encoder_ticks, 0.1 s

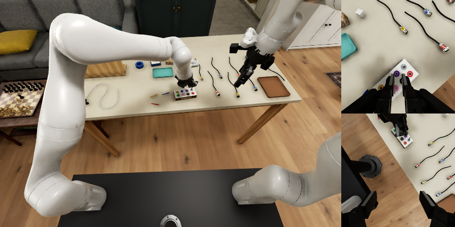R joints -26 9 -28 93 -3 73 59, 451 -300 277, 10 13 -99, 87 -49 2, 85. L joints 31 46 -19 75 29 38 151, 596 -118 95, 36 -23 -90, -54 -84 0, 16. Camera 14 -2 693, 54 -2 -84, -3 -100 0
1756,2149,1727,3109,2013,2879,2722,85,2403,2569,1826,2900,2383,2486,3768,16

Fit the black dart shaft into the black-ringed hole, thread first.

1755,2149,1727,3109,2012,2879,2722,85,2423,2599,1829,2842,2387,2508,3767,16
